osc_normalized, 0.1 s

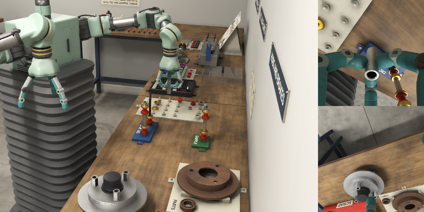R 383 -369 284, 0 0 -100, 55 84 0, 142, tips 0 -82 147, 71 41 147, -71 41 147. L 537 216 172, 1 0 -100, 100 -6 1, 11, tips 0 15 132, 11 -7 132, -11 -7 132. Base. Camera 1246 -1190 776, -43 81 -40, 87 49 3

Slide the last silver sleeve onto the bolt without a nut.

[0.001, -0.003, -0.001, 0.000, 0.000, 0.000, -1.00, 0.000, 0.000, 0.000, 0.000, 0.000, 0.000, 0.000, 0.000, 0.000, -0.056, -0.106, 0.058, 0.000, 0.000, 0.000, 1.00, 0.000, 0.000, 0.000, 0.000, 0.000, 0.000, 0.000, 0.000, 0.000, 0.000, 0.000, 0.000]
